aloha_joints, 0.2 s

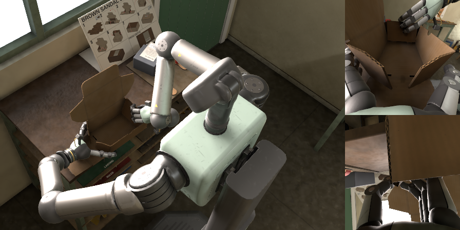R joints 93 -1 -146 121 -85 -69 153, 500 -133 918, 81 -1 -58, 7 99 9, 11, tips 0 -18 145, 23 18 147, 0 11 147, -23 0 141. L joints 51 39 -87 67 -26 56 120, 516 60 880, -8 -98 -19, -100 8 0, 126, tips 0 98 129, 23 -98 132, 0 -96 132, -23 -97 132. Torso joints 813. Base. Camera -224 608 2348, 34 -47 -81, -74 -67 8
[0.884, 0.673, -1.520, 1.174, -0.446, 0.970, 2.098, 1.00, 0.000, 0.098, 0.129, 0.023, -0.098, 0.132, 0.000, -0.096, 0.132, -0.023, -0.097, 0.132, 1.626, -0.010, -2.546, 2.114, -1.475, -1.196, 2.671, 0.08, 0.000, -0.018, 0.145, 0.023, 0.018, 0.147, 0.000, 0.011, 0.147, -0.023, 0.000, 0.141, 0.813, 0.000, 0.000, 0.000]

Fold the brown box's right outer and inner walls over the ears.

[0.886, 0.670, -1.519, 1.171, -0.448, 0.969, 2.100, 1.00, 0.000, 0.092, 0.135, 0.023, -0.090, 0.137, 0.000, -0.088, 0.137, -0.023, -0.089, 0.137, 1.631, 0.003, -2.556, 2.111, -1.377, -1.183, 2.586, 0.00, 0.000, -0.006, 0.140, 0.023, 0.011, 0.145, 0.000, 0.003, 0.144, -0.023, 0.001, 0.144, 0.812, 0.000, 0.000, 0.000]
